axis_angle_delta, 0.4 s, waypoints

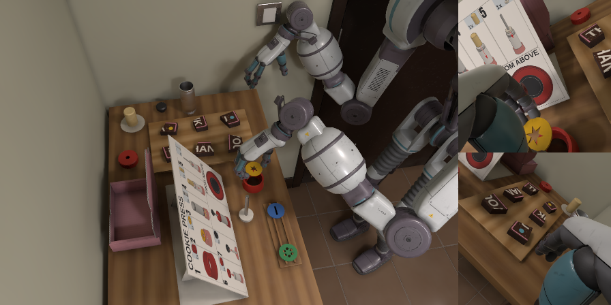R 404 -446 981, 0 0 -100, 100 0 0, 119, tips 21 -14 152, 30 130 154, 6 130 155. L 636 -117 962, -1 1 -100, -100 3 1, 48, tips 21 -23 153, 30 -92 155, 6 -91 154. Base. Camera 1023 520 2022, -26 -55 -80, -90 43 0

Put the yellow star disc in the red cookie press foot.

right position: 0.0 0.1 0.0
left position: -0.1 0.0 -3.5; rotation: -0.19 -0.40 0.89 1.1; gripper: 3.3; thumb: 0.1 -0.8 -0.1; index: 0.0 0.6 -0.1; middle: 0.0 0.3 0.0
base: 0.0 0.0 0.0
